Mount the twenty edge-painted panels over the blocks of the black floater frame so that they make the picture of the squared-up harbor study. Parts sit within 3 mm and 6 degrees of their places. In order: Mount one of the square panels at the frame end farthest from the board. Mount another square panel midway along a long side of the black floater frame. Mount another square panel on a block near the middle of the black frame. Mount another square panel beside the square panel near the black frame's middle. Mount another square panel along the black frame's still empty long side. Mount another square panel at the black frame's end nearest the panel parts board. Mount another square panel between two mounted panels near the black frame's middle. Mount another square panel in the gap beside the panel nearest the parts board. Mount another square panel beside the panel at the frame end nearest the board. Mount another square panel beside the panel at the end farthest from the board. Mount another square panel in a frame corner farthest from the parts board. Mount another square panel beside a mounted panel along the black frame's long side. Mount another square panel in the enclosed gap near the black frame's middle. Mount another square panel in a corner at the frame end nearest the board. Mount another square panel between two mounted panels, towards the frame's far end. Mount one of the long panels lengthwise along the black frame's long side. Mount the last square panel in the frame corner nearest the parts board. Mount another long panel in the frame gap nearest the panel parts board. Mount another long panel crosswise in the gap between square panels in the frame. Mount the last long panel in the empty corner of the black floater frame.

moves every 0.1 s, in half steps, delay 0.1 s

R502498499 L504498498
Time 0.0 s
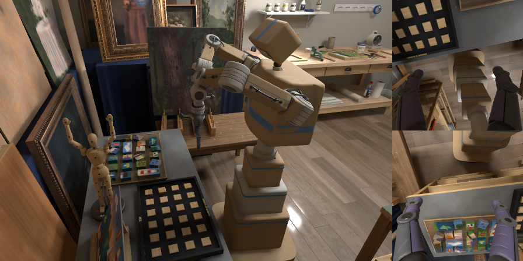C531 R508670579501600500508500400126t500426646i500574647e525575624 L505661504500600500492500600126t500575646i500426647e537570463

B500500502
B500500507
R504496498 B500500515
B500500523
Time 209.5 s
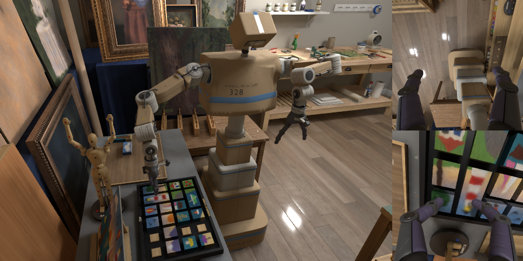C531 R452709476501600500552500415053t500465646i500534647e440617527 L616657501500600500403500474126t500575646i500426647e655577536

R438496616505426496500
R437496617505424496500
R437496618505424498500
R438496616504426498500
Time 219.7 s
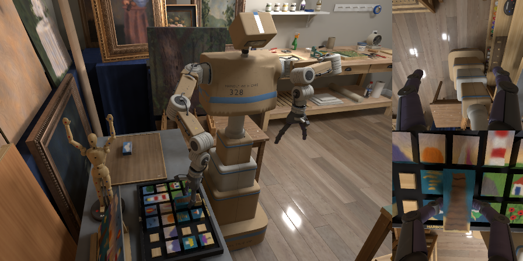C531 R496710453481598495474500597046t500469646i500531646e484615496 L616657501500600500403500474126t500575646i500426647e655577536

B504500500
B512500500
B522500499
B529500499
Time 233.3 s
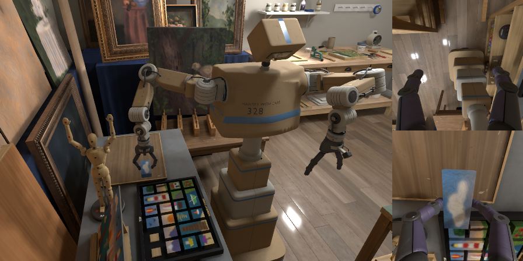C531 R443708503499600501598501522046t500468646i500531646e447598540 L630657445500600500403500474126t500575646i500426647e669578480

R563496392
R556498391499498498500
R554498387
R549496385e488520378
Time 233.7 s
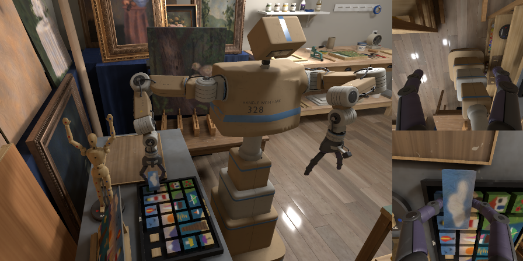C531 R457708476500600501597500523046t500468646i500531646e441602517 L630657445500600500403500474126t500575646i500426647e669577480

R542496384e501516377
R535496383e513510373
R530494383499498498500
R525496381
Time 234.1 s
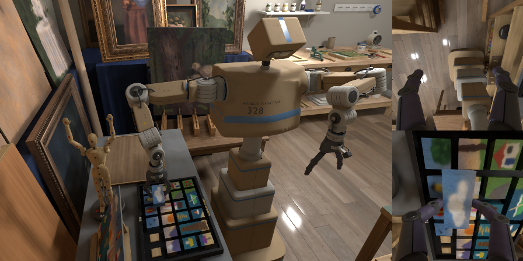C531 R463708454500600501597499524046t500468646i500531646e443605491 L630657445500600500403500474126t500575646i500426647e669577480

R519498377498498501500
R513504378
R509508380
R505510381498498501500e576514395
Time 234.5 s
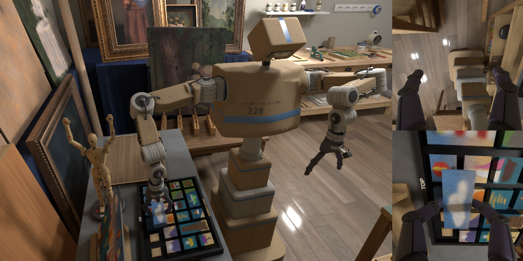C531 R466710427501600501597499524046t500468646i500531646e454606468 L630657445500600500403500474126t500575646i500426647e669577480

R501512385e587518401
R497508407
R495504432
R496498467
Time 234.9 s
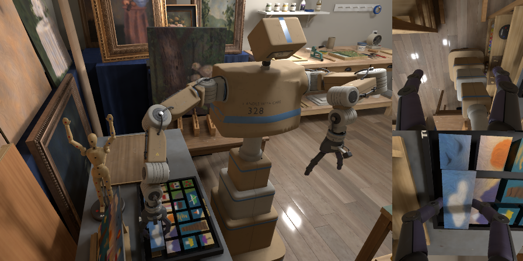C531 R466712405501600501597499525046t500468646i500531646e470610452 L631657445500600500403500474126t500575646i500426647e669577480

R499496492
hold
hold
hold
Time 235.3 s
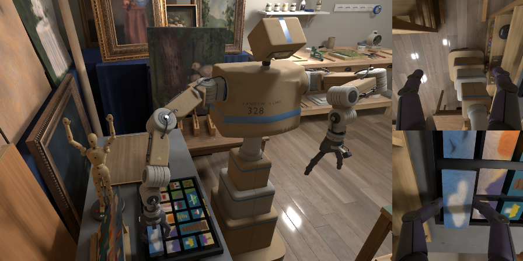C531 R466712405500600500597500525046t500468646i500531646e472610451 L630657445500600500403500474126t500575646i500426647e669577480

hold
hold
R501494506
hold
hold
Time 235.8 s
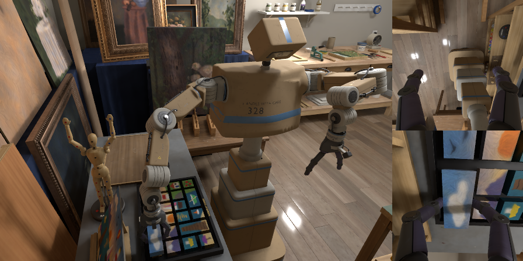C531 R466712405500600500597500525046t500468646i500531646e471610451 L630657445500600500403500474126t500575646i500426647e669577480

hold
R501506506
R497518508
R497522508
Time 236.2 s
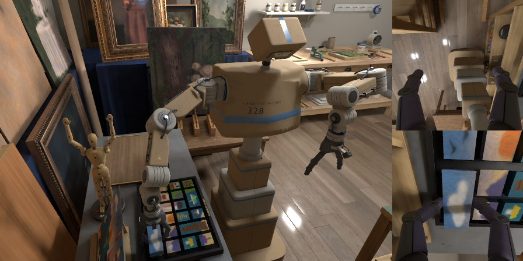C531 R466714406500600500597500525046t500468646i500531646e472612451 L630657445500600500403500474126t500575646i500426647e669577480

R500518504
R502512504
R503504503
R502500504
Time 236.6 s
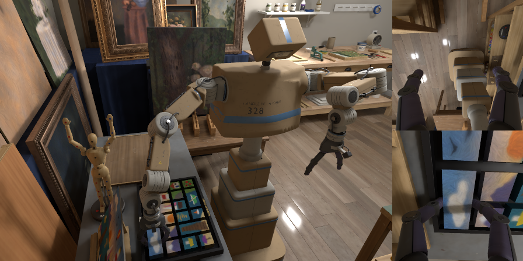C531 R465718406500600500597500525046t500468646i500531646e473614451 L630657445500600500403500474126t500575646i500426647e669577480

hold
hold
hold
Rt500505499i500493499
R502494504t500499500i500499500
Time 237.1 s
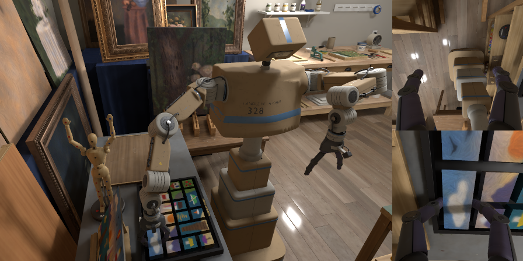C531 R465718406500600500597500525046t500468646i500531646e473615451 L630657445500600500403500474126t500575646i500426647e669577480

R502488504t500498500i500502500
R502480504t500497500i500503500
R502474504
R502468504
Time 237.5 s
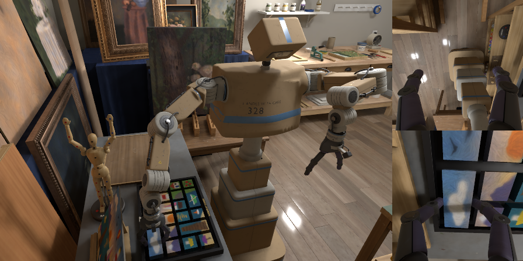C531 R465716406500600500597500525051t500466646i500533647e472612451 L630657445500600500403500474126t500575646i500426647e669577480

R502450505
R503428503
R503408503
R502400504
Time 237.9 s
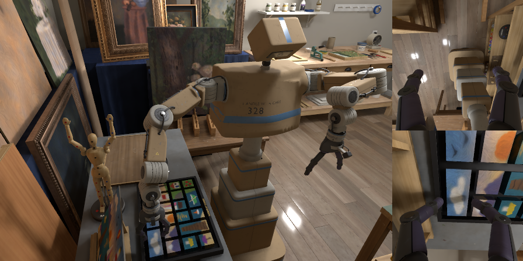C531 R465705406500600500597500525053t500465646i500534647e467604454 L630657445500600500403500474126t500575646i500426647e669577480

R502410504
R502436505503500501500
R502464504
R502486504
